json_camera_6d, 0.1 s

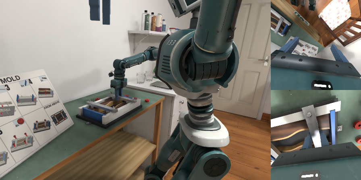R -105 48 1094, -6 96 29, 53 -21 82, 26. L -86 -183 440, -4 96 28, -4 28 -96, 110. Base. Camera 1262, 4 -96 -28
{"right": {"position": [-0.105, 0.048, 1.094], "rotation": [-0.845, -0.198, 0.497, 0.532, -0.214, 0.819], "gripper": 0.026}, "left": {"position": [-0.086, -0.183, 0.440], "rotation": [0.998, 0.054, -0.030, -0.044, 0.282, -0.958], "gripper": 0.110}, "base": [0.000, 0.000, 0.000]}

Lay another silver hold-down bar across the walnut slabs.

{"right": {"position": [-0.105, 0.048, 1.094], "rotation": [-0.845, -0.198, 0.497, 0.532, -0.214, 0.819], "gripper": 0.040}, "left": {"position": [-0.086, -0.183, 0.440], "rotation": [0.998, 0.054, -0.030, -0.044, 0.283, -0.958], "gripper": 0.110}, "base": [0.000, 0.000, 0.000]}
